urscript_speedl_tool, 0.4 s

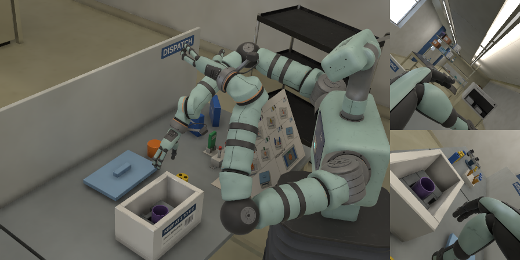R -25 1012 1364, -11 99 4, -63 -4 -78, 66, tips 13 0 105, 18 78 106, 4 79 105. L 63 530 1216, -9 -8 99, 99 9 10, 81, tips 13 10 103, 18 -89 104, 3 -89 105. Base. Camera 2036, 4 54 84, 100 -7 0

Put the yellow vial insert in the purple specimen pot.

speedl(in_tool([0.056, -0.155, 0.071, 0.07, 0.22, -0.20]), a=5) # right
rq_move(46) # right
set_thumb([0.000, 0.000, 0.000]) # right
set_index([0.000, 0.000, 0.000]) # right
set_middle([0.000, 0.000, 0.000]) # right
speedl(in_tool([0.001, 0.002, 0.003, 0.00, 0.00, 0.00]), a=5) # left
rq_move(0) # left
set_thumb([0.000, 0.000, 0.000]) # left
set_index([0.000, 0.000, 0.000]) # left
set_middle([0.000, 0.000, 0.000]) # left
set_base([0.000, 0.000, 0.000])
